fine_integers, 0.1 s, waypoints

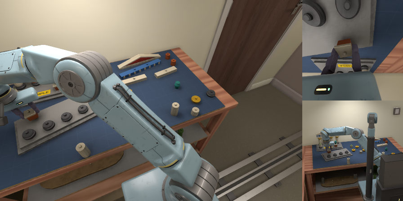R 481 465 68, 0 0 -100, -24 97 0, 35. Base. Camera 12 155 506, 61 -25 -75, -39 -92 0
48133,46459,6822,-3728,31194,-59,3467,0,0,0

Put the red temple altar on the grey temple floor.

48132,46437,5873,-3456,31307,-1,2159,-1,29,-1
